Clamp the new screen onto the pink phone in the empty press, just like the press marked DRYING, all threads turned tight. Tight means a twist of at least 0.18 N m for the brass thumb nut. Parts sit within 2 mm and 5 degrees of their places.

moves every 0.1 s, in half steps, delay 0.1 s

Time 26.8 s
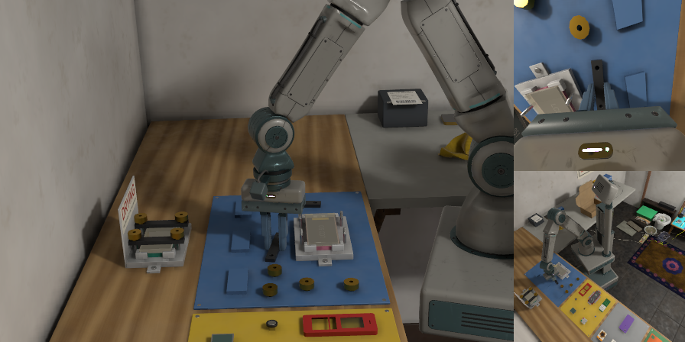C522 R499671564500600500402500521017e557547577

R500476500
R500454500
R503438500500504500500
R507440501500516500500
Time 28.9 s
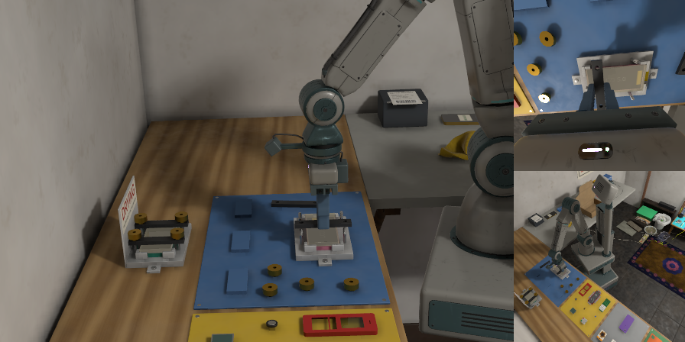C522 R521658562500600500502500600017e583537567

R499508502
R499510502
R500510500
R500510500
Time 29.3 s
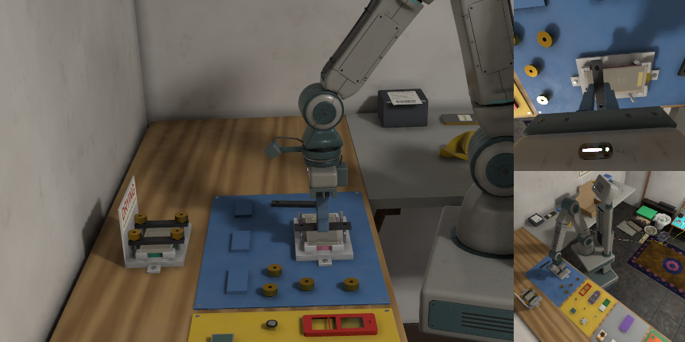C522 R521660562500600500502500600017e581537567

R500510500
R500510500
R500510500
R500510500
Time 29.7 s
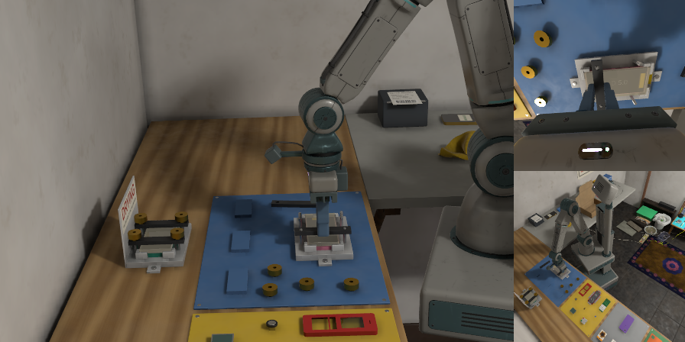C522 R521662562500600500502500600017e579537568

hold
hold
hold
R500500500500500500510
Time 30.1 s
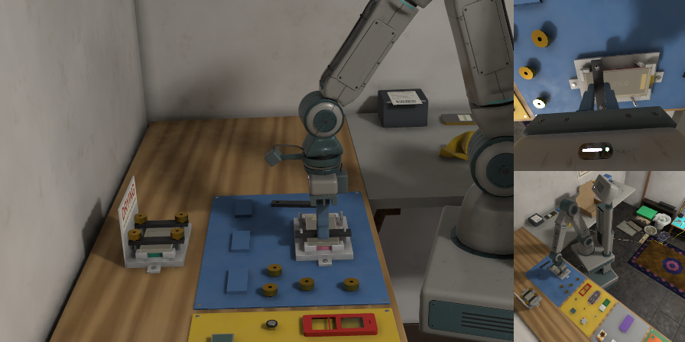C522 R521663562500600500502500600017e578538568

R500500500500500500509
hold
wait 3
R502490501
R502478501
